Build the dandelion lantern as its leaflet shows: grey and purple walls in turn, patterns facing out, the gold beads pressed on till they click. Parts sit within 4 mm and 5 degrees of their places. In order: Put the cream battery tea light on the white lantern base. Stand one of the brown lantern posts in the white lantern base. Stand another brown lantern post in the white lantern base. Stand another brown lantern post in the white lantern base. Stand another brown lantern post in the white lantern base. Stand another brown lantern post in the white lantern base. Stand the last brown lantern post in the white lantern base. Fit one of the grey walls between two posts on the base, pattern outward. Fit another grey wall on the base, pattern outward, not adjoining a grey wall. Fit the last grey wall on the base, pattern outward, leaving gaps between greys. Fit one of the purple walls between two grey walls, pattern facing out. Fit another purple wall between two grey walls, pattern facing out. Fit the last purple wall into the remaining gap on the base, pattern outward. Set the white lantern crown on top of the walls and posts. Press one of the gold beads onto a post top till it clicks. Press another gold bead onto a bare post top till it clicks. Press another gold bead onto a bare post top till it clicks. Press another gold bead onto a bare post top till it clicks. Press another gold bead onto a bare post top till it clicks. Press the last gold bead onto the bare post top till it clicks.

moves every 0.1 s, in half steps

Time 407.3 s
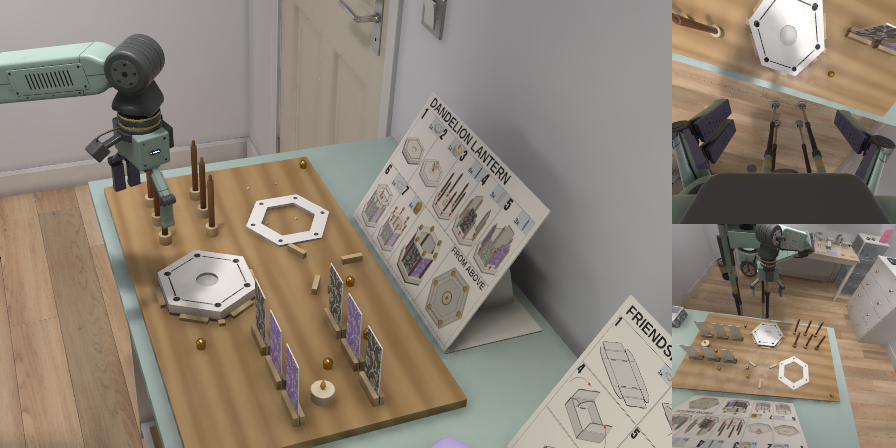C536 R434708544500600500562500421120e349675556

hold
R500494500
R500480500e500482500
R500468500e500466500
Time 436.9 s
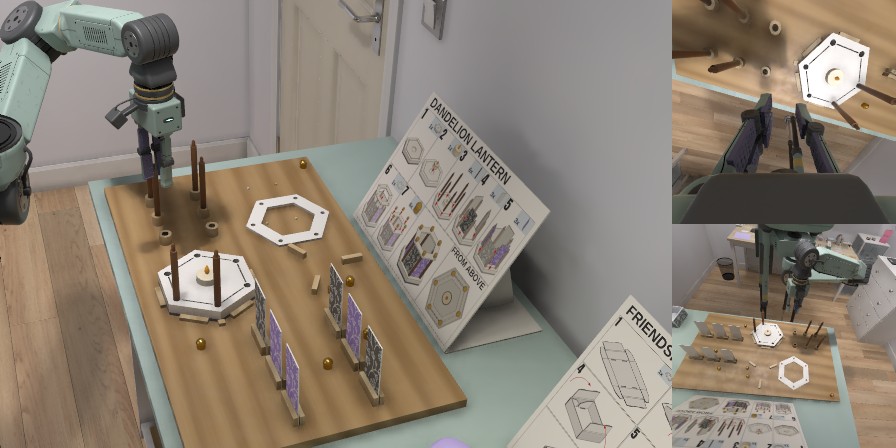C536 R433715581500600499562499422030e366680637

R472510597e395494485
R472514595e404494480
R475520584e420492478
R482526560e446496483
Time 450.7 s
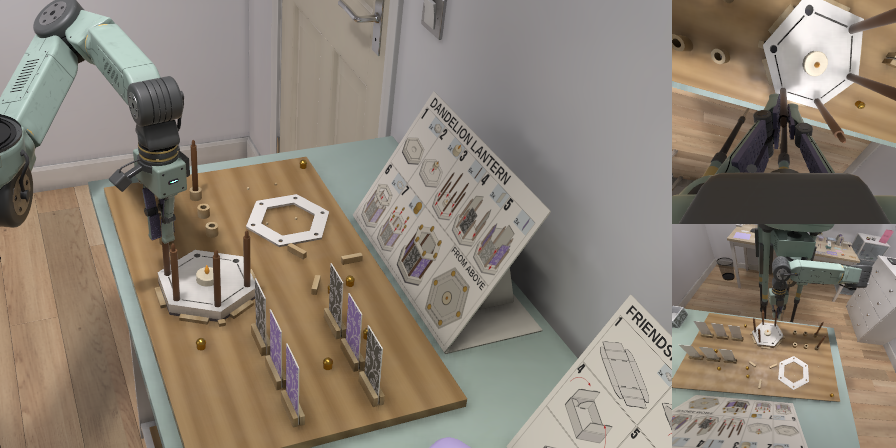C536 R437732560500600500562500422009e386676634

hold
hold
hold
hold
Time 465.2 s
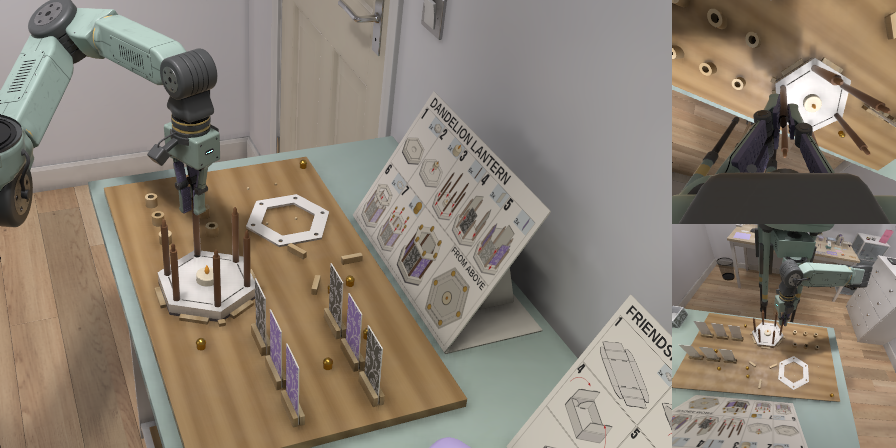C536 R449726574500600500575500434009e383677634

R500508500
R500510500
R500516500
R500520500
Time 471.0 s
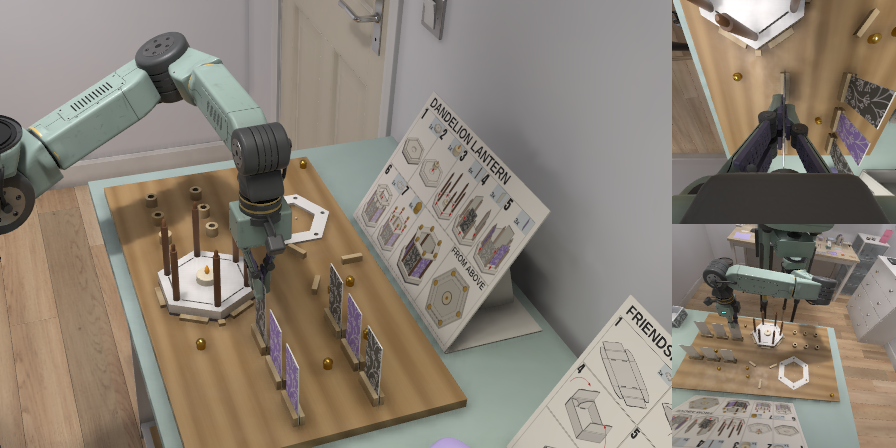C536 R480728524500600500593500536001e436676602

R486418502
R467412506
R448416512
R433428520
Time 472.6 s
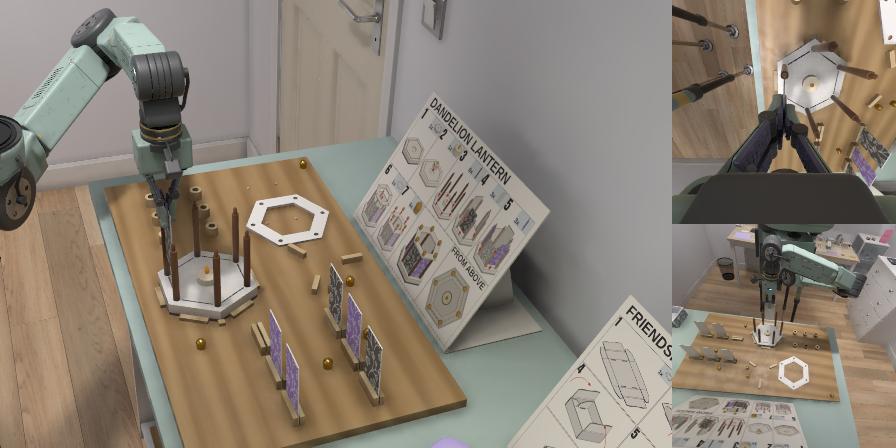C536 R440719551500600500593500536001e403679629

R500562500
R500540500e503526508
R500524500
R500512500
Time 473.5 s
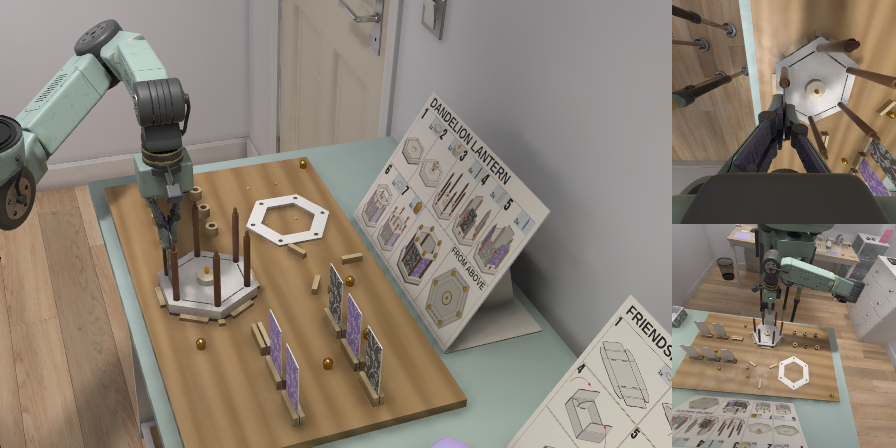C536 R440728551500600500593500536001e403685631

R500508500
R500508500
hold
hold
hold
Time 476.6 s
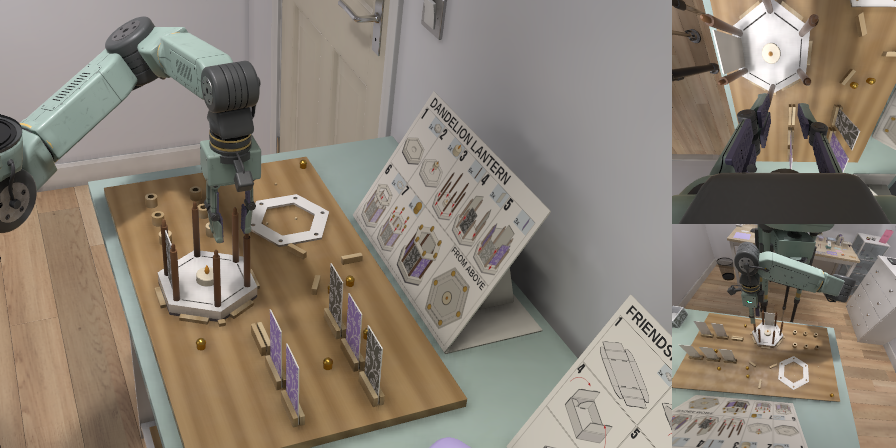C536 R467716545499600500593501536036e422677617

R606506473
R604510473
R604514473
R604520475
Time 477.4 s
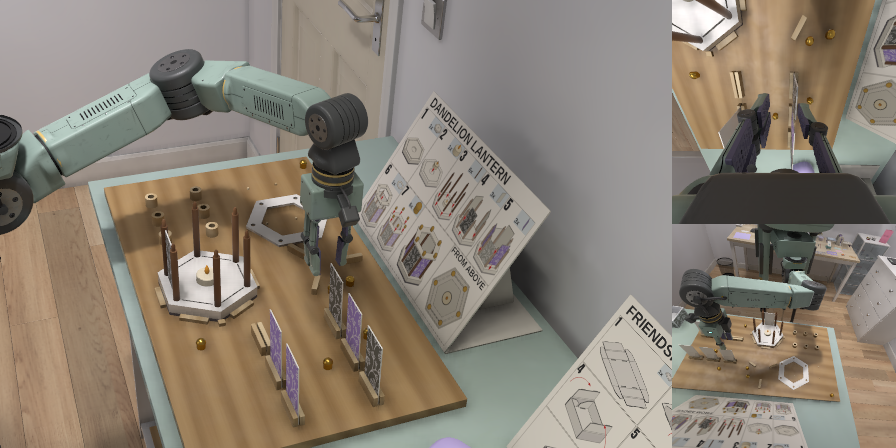C536 R507723534499600500593501536036e443681595

R504504500
hold
hold
R511508505500500500480
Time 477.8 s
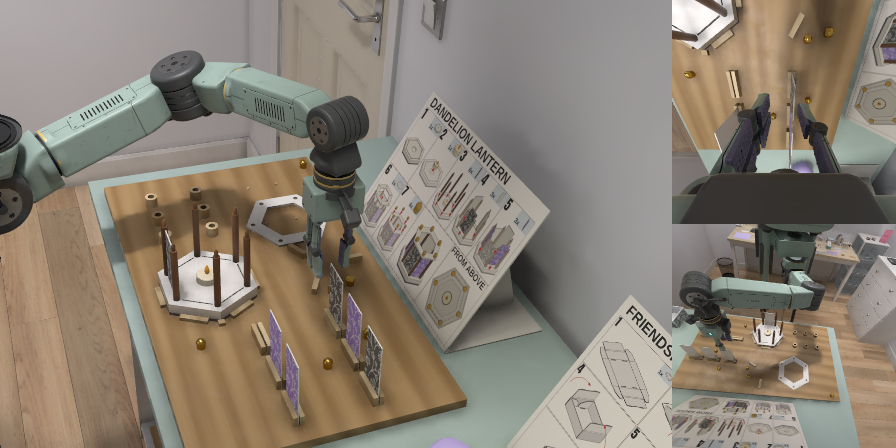C536 R507724534500600500593500536036e443681595

R521518509
R517534506
R510544503
R504540500
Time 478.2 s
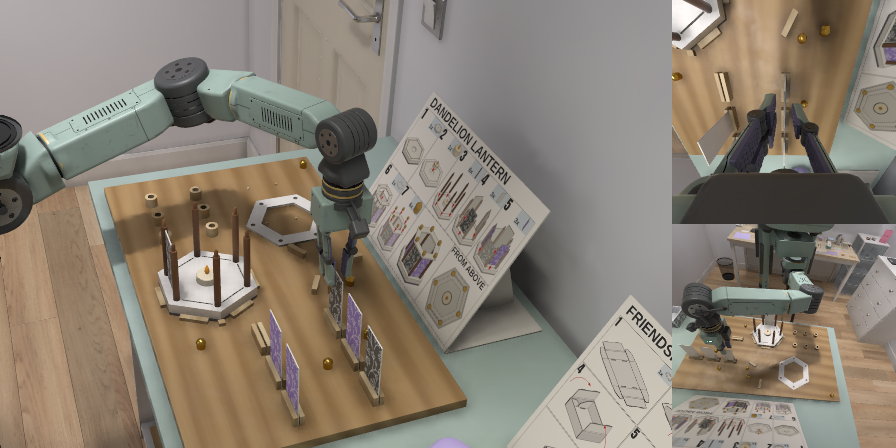C536 R511729536500600500593500536020e445685595

R500528500
R498516500
hold
hold
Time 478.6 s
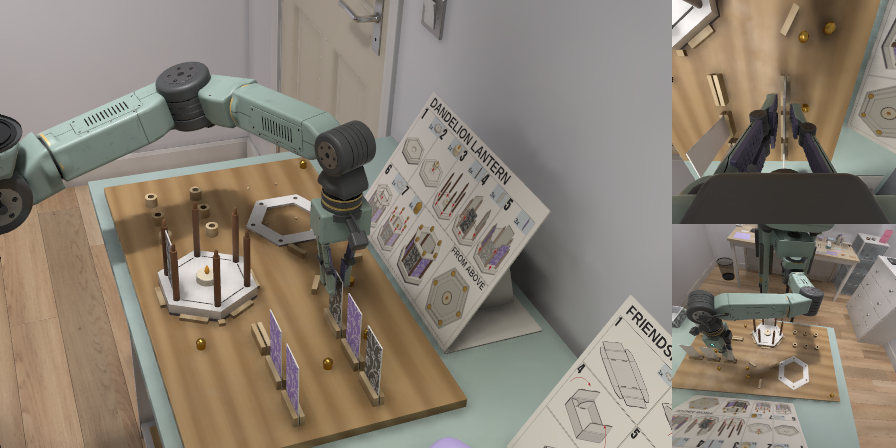C536 R511734536500600500593500536016e445687596

hold
R500498500500500500484
hold
R500500500
hold
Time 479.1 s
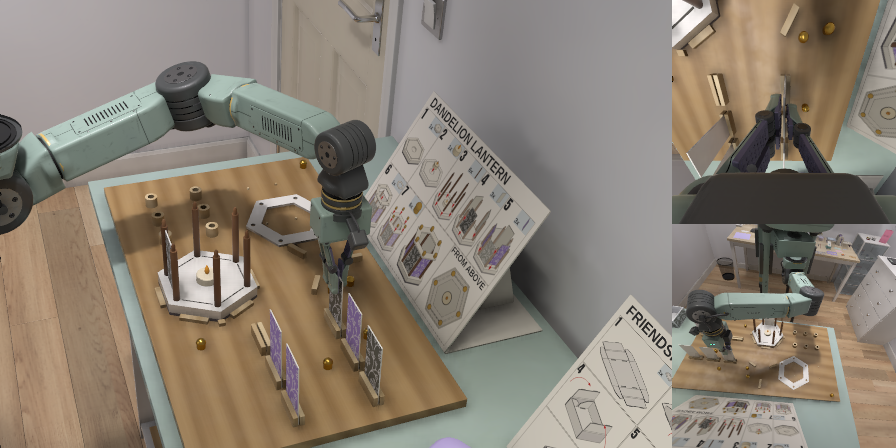C536 R511734536500600500593500536002e445686596

hold
hold
hold
hold
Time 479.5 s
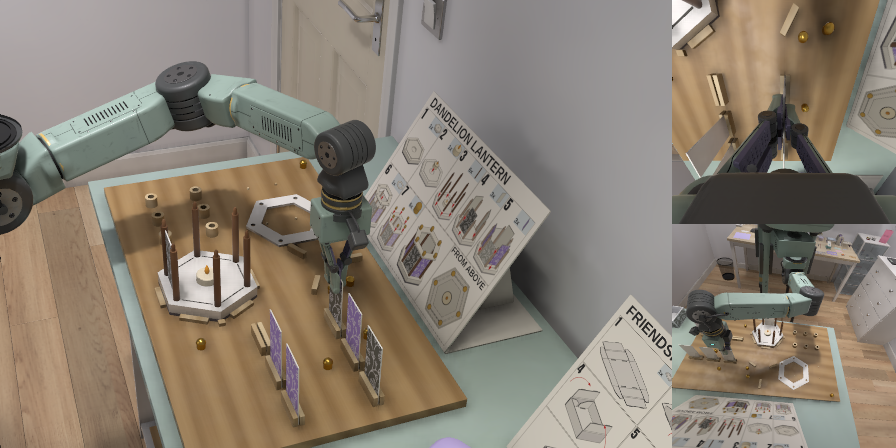C536 R511734536500600500593500536001e445686596

R500490500
R500470500
R496444500500496500500
R490422503500488500500
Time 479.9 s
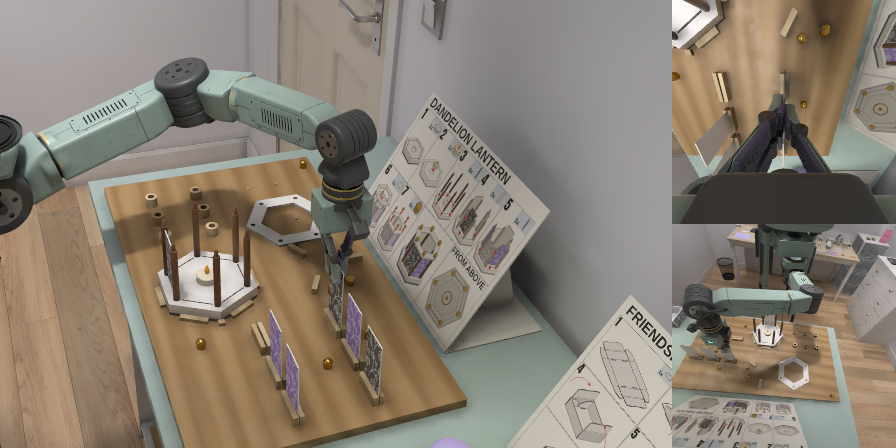C536 R511728536500600500593500537001e444683595

R477420505500470500500
R462424511500444500500
R450438514500430500500
R444448515500424502500e463462526
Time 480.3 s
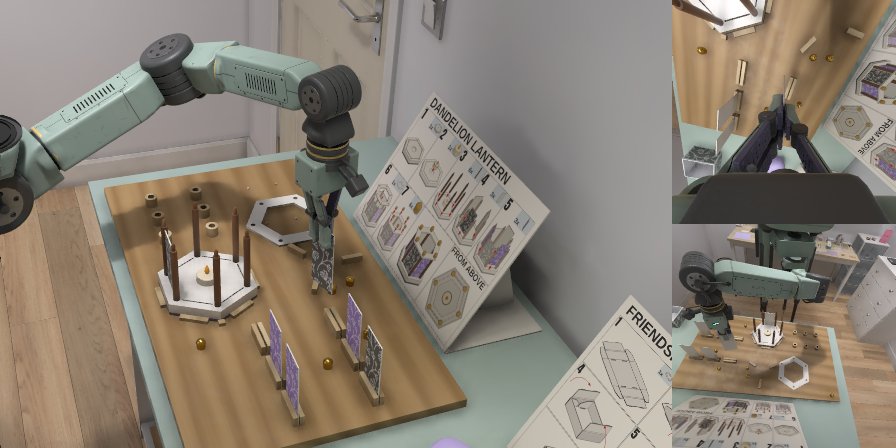C536 R503711538501600500573499568001e438673597

R444460515500424502500
R446466515500422502500
R444470515500422502500e464478528
R444474513500424502500e468490528
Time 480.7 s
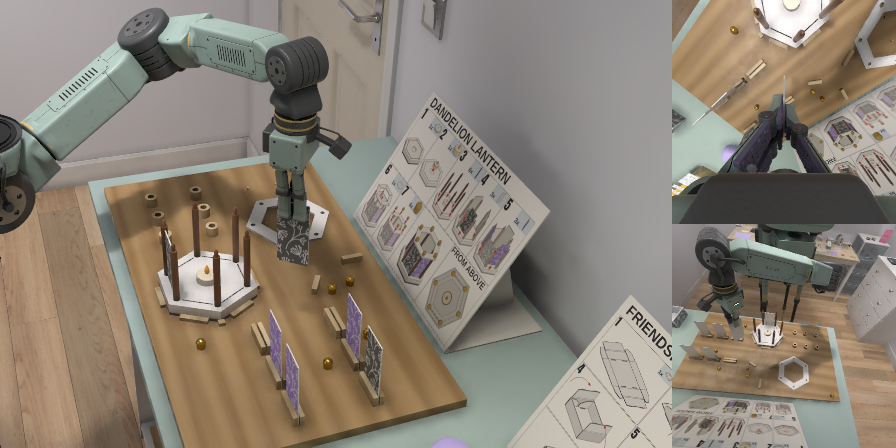C536 R491703541500600500524500597001e430666603

R446478513500424502500e472498529
R448478514500424502500e468494526
R446480515500422502500e463488526
R444484515500422502500e465494526
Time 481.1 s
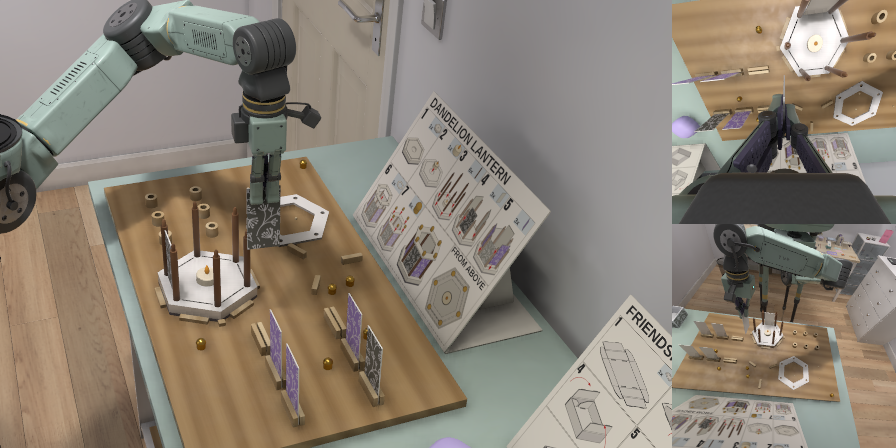C536 R479699544500600500467500595001e422664609

R444488515500422502500e465496526
R446494515500424502500e468502528
R458520511500442500500e474508527
R481562504500472500500e489522523
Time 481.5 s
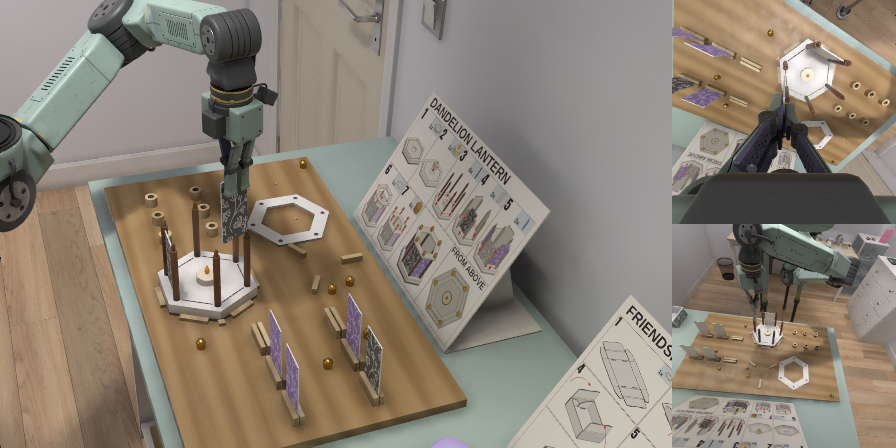C536 R468697547500600500427501568001e415665616

R498590500e501536520
R502600500
R502588500
R500574500
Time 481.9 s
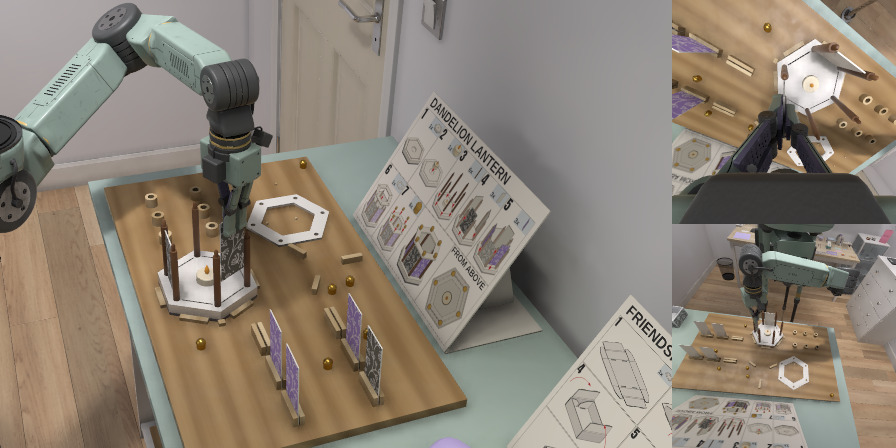C536 R467719547500600500422500563001e415672620

R500550500
R500530500
R500516500
R500506500
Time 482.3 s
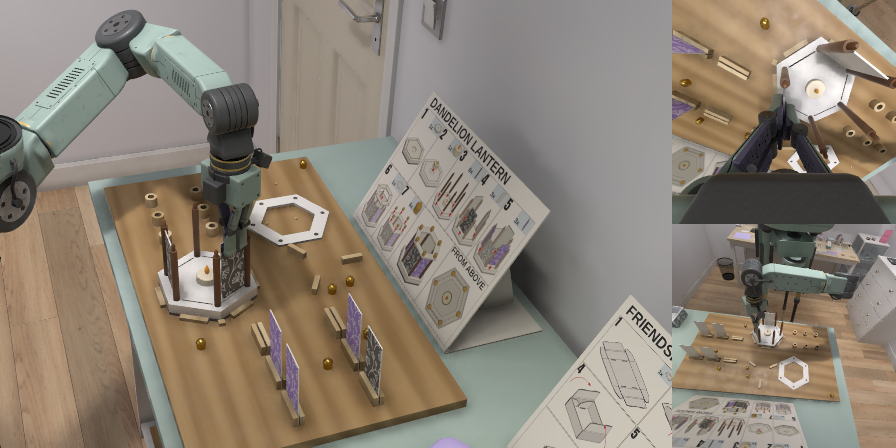C536 R467727547500600500422500563001e416675621

hold
hold
R500504500
R498508502
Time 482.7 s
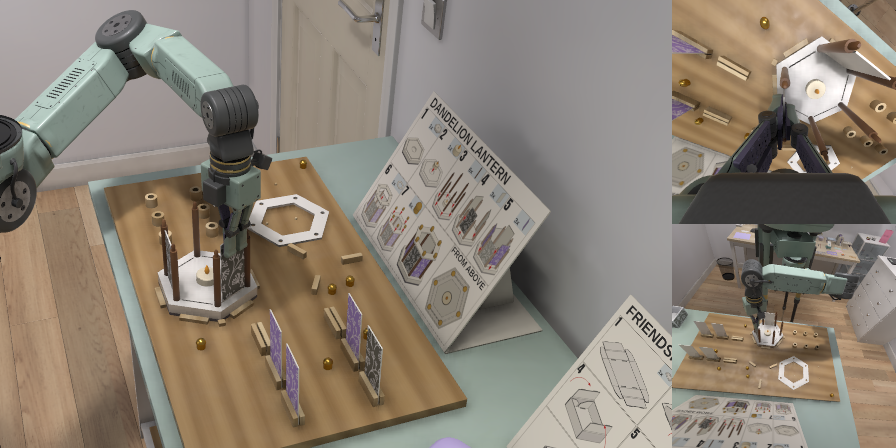C536 R467727547500600500422500563001e416676621

R498508502
R500508500
hold
hold
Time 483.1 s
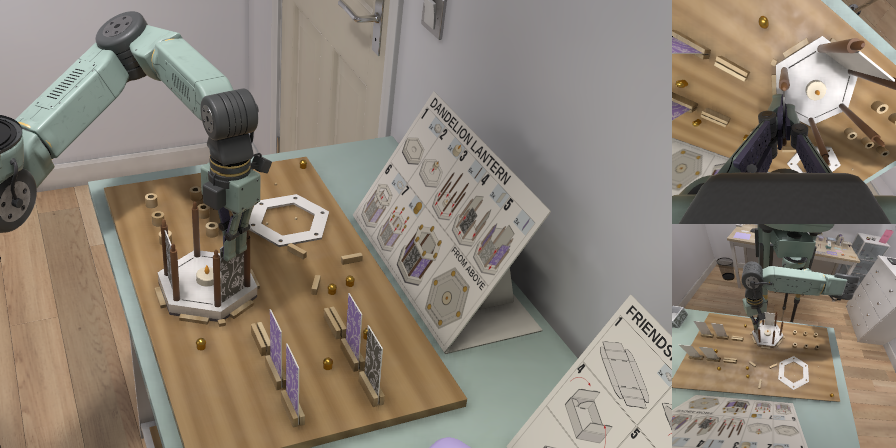C536 R467729547500600500422500563001e416676621

hold
R500510500
R500520500
R500520500
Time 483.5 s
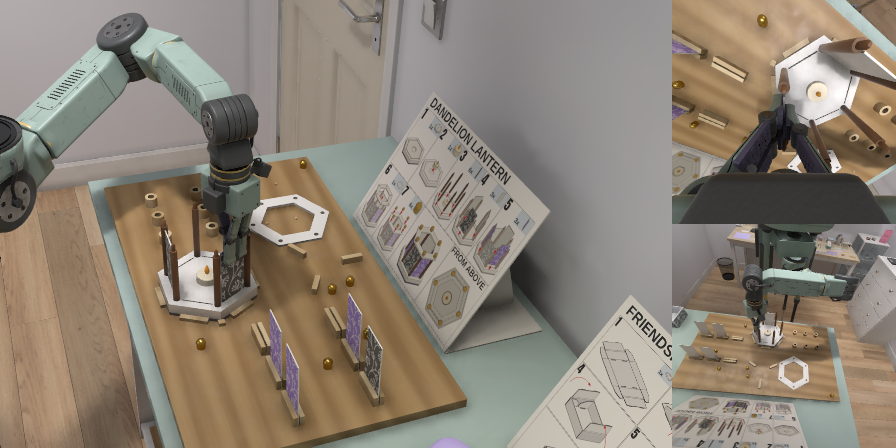C536 R467731547500600500422500563001e416677622

R500514500
hold
R500504500
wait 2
R500504500500500500530
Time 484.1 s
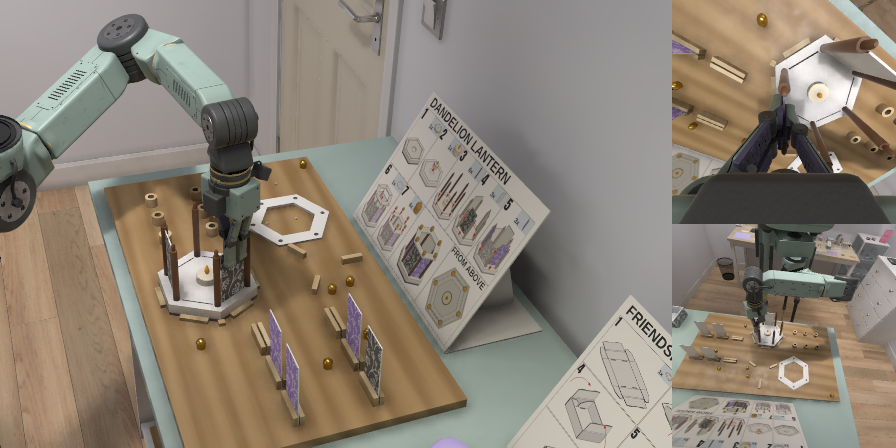C536 R467733547500600500422500563001e416678622

hold
hold
hold
hold
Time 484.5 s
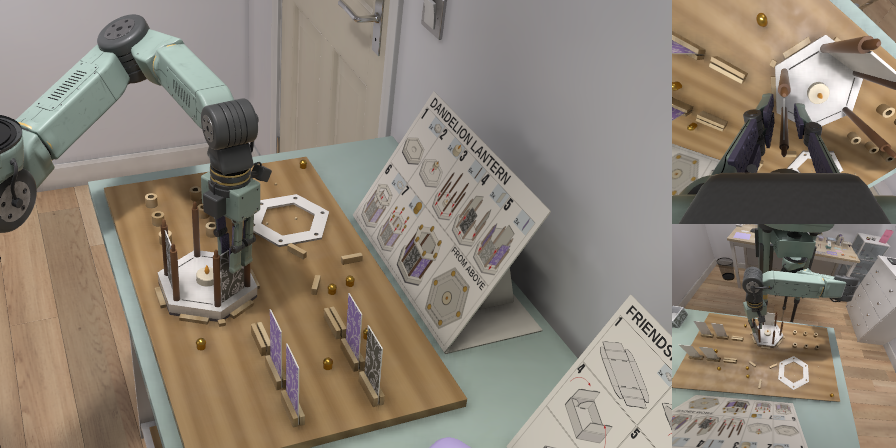C536 R467733547500600500422500563026e416678622

hold
hold
hold
R500484500
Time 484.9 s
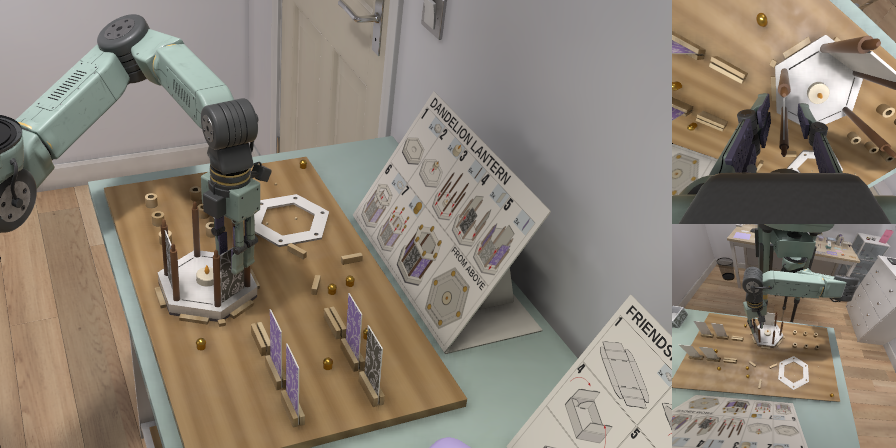C536 R467733547500600500422500563036e416678622

R500458500e501488494
R514444488500514500500
R536448466500540500500
R557460449500562500500
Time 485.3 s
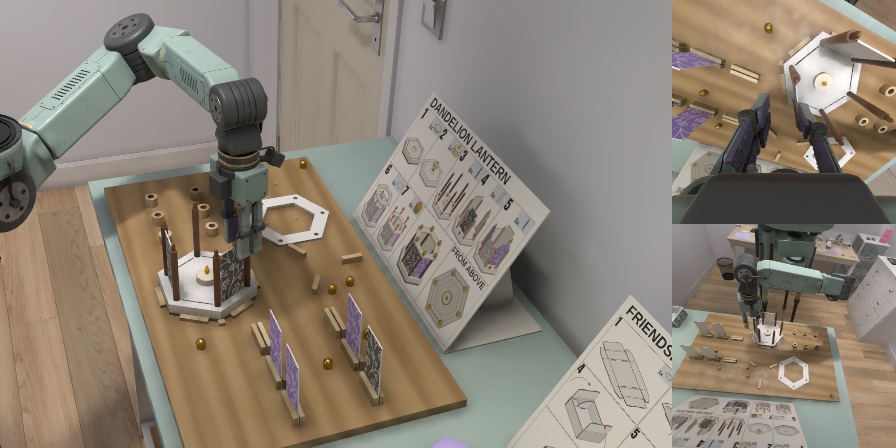C536 R473722543500600499437501577036e420676618

R564476440502572500500
R566486438502574500500
R571492436500576500500
R568496438498574498500
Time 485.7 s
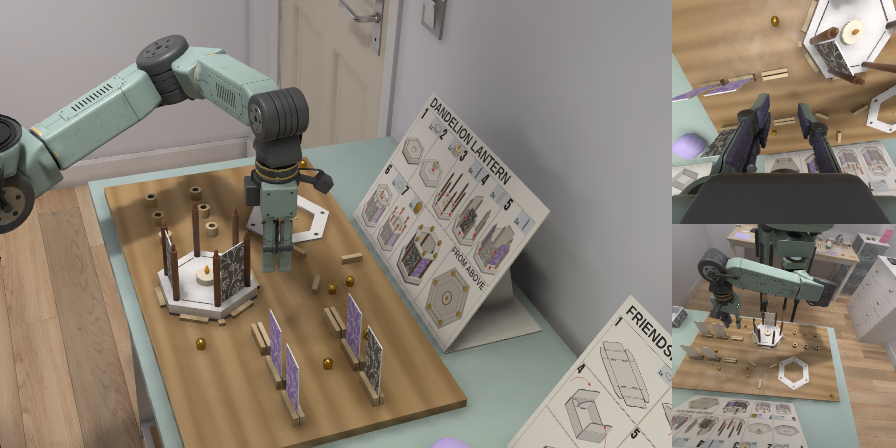C536 R487719529499600500488500599036e437678603

R568498438498574498500
R571500436500578498500
R568502438500576498500
R569504436500576498500
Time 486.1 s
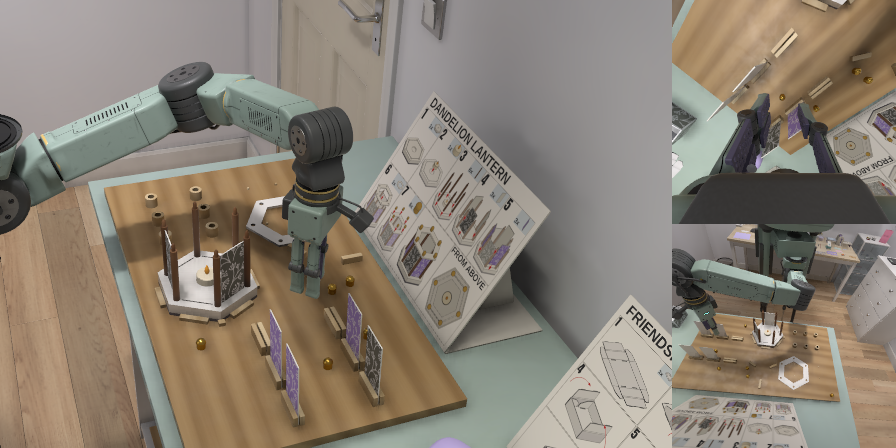C536 R502718515498600500544501590036e448681586

R568504438498574498500
R571508436498576498500
R571514436500576496500
R559518447500564496500
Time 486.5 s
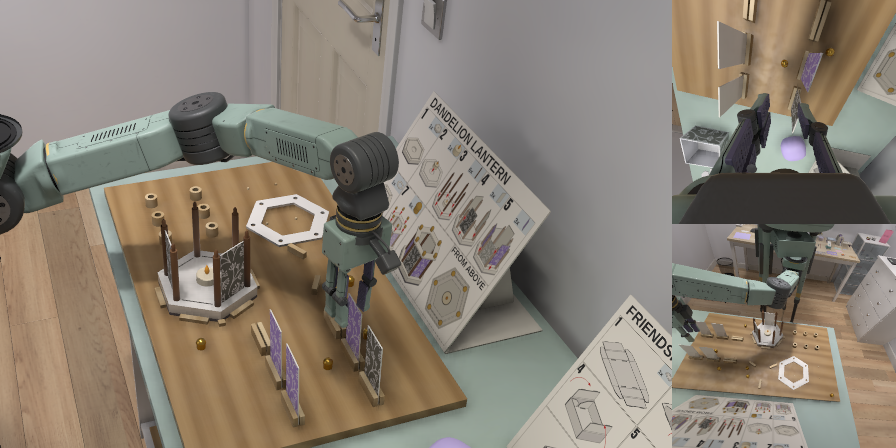C536 R515720503499600500582501558036e455684565

R545522461498548498500
R529520479498530498500
R513512492
R502502498
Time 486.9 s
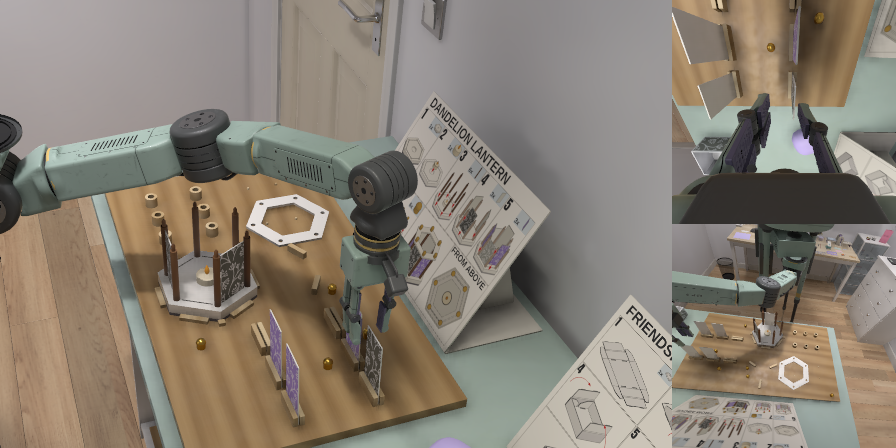C536 R522724497499600500593501536036e457686555

R500500500500500498500
hold
R508504503500500500480
R517510508
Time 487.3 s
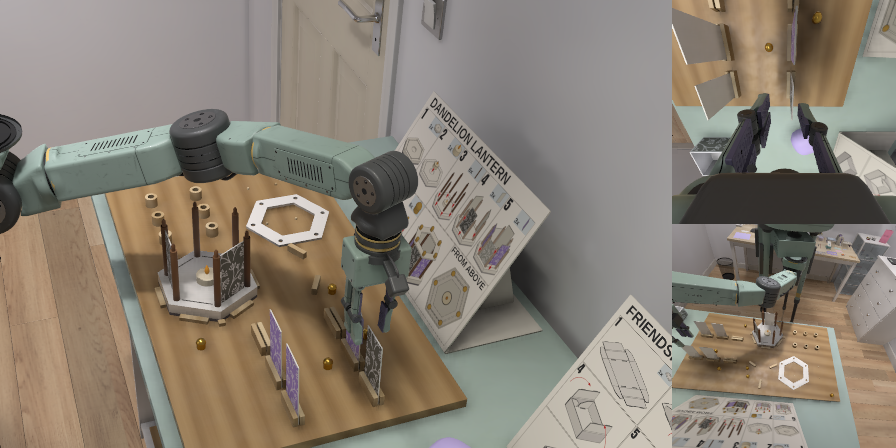C536 R523724498500600500593500536034e457686555

R519524508
R513540506
R506542503
R502534502
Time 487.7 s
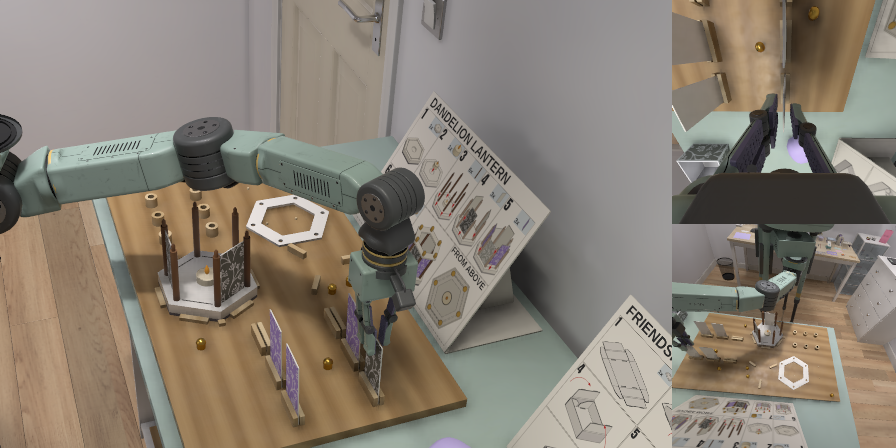C536 R525732499500600500593500536016e458690555

R500524500
hold
hold
hold
hold
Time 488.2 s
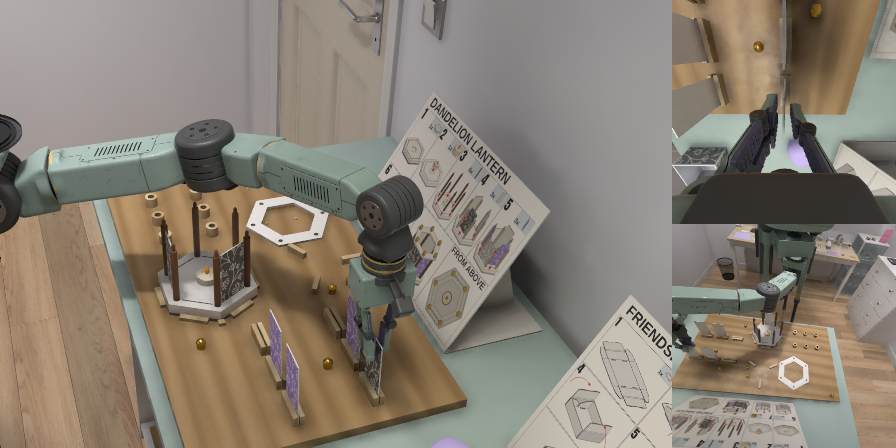C536 R525734499500600500593500536016e458691556

R500500500500500500484
hold
hold
hold
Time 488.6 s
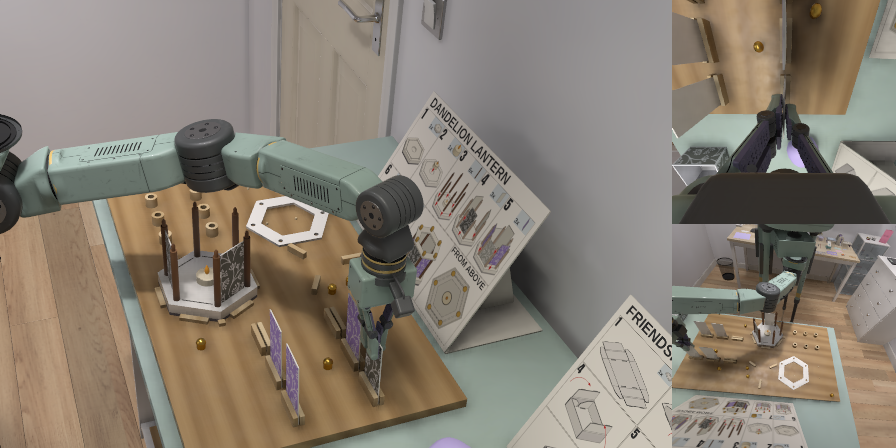C536 R525734499500600500593500536002e458691556

hold
hold
hold
hold
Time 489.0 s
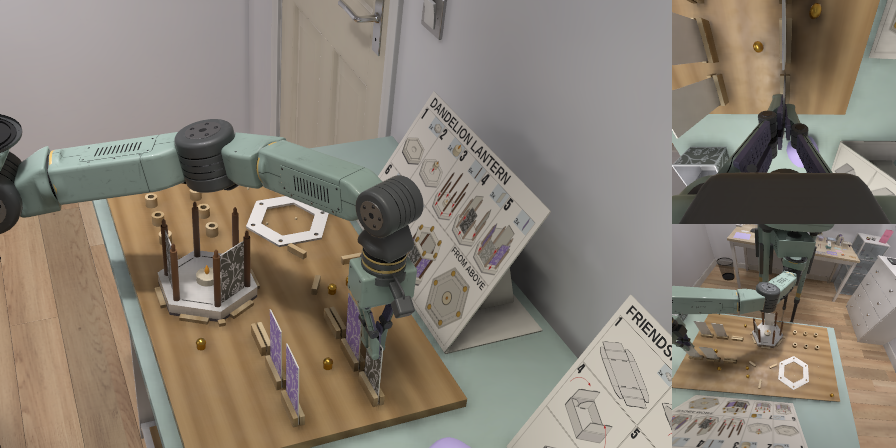C536 R525734499500600500593500536001e458691556

R500496500
R500478500
R498456500
R487432504500506500500
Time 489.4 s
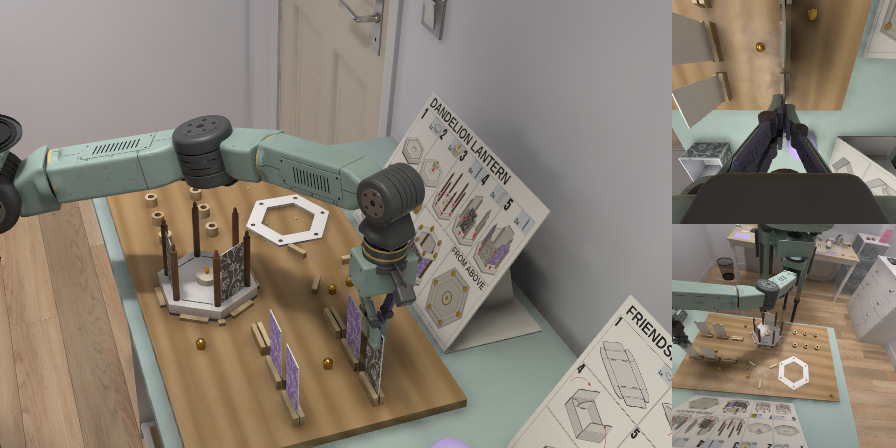C536 R525727499500600500594500535001e457689555

R474420511500514500500
R453422522500528500500
R432434530500542500500e486476567
R420446540500550500500e482482582
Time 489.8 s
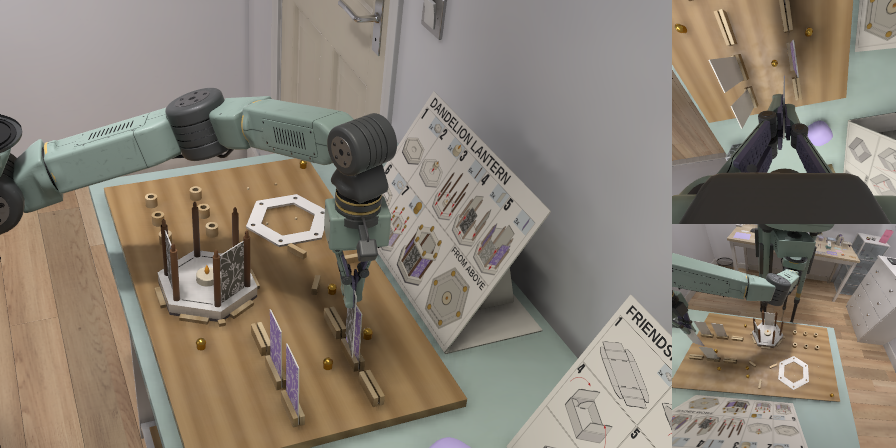C536 R513712504501600500599499511001e455681563

R415454548500554502500e471468585
R417462552501556504500e465468582
R419468554501558504500
R418470562500560502500
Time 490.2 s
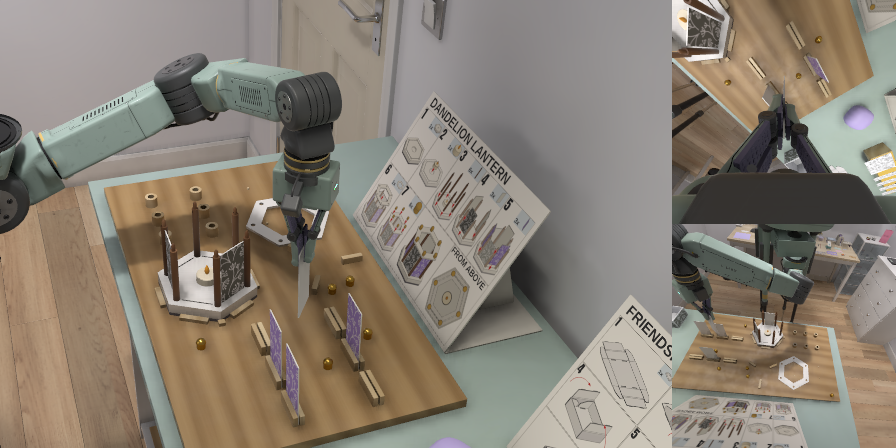C536 R495703515501600500595499469001e448676582

R419474568500562502500e451482583
R422476573502564502500e448484578
R428478576502562502500e444488576
R434482578500562504500e442494573
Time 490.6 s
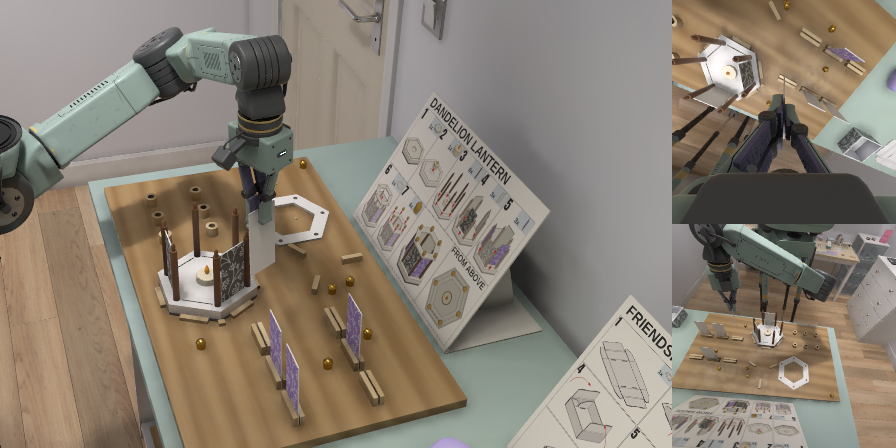C536 R481699529502600500575499434001e436673600

R435484585500564504500e434494574
R438486589502564502500e428496572
R444488592502562502500e423496567
R452492593502562502500e420500562
